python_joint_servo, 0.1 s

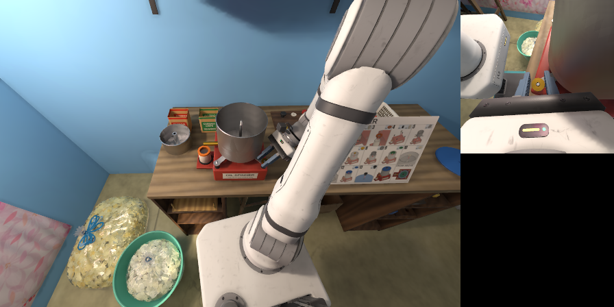R joints 40 17 133 32 70 21, 327 -81 148, -8 71 -70, 99 11 0, 28. Torso joints 505. Base. Camera -3 133 688, 59 -15 -80, -24 -97 0
arm.servo_j([0.704, 0.302, 2.319, 0.553, 1.218, 0.373])
arm.gripper.move(0.028)
torso.move(0.505)
base.move(0.000, 0.000, 0.000)

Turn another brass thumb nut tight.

arm.servo_j([0.769, 0.344, 2.250, 0.507, 1.260, 0.355])
